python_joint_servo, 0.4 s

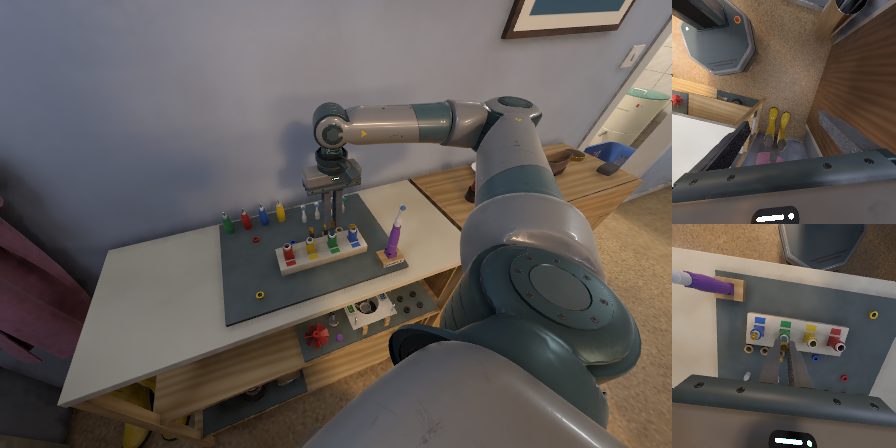R joints 90 72 -89 124 -90 91 -104, 472 -392 131, 0 0 -100, 40 92 0, 13. L joints -17 118 17 113 114 -78 29, 471 479 257, 0 0 -100, 0 100 0, 128. Torso joints 710. Base. Head -44 44. Camera 113 -57 599, 51 -50 -70, -70 -72 0
right.servo_j([1.569, 1.254, -1.550, 2.161, -1.568, 1.585, -1.822])
right.gripper.move(0.013)
left.servo_j([-0.304, 2.057, 0.298, 1.974, 1.987, -1.357, 0.506])
left.gripper.move(0.128)
torso.move(0.710)
base.move(0.000, 0.000, 0.000)
head.move(-0.770, 0.769)

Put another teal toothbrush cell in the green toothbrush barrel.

right.servo_j([1.558, 1.254, -1.554, 2.162, -1.578, 1.575, -1.821])
right.gripper.move(0.000)
